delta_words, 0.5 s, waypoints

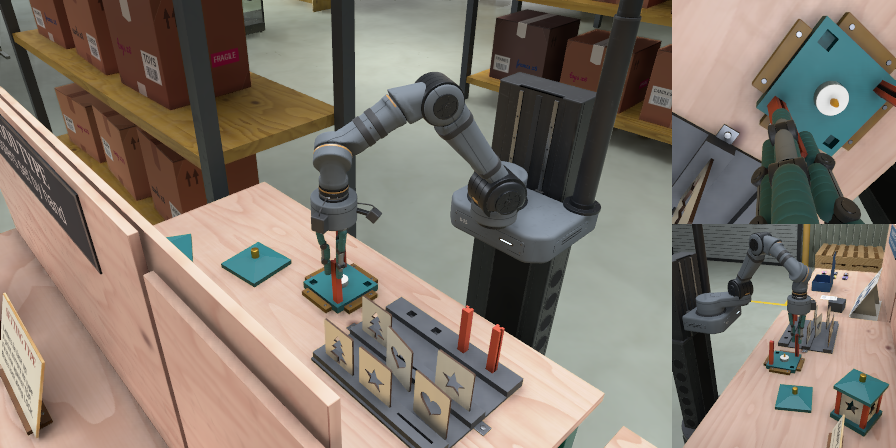R -22 803 1052, -1 100 1, -51 -1 86, 19. Base. Camera 914, -1 54 84, 100 3 0

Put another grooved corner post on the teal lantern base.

R right 2 up 1 near 3 tipnear 1 tipright 1 open 10 B500500500
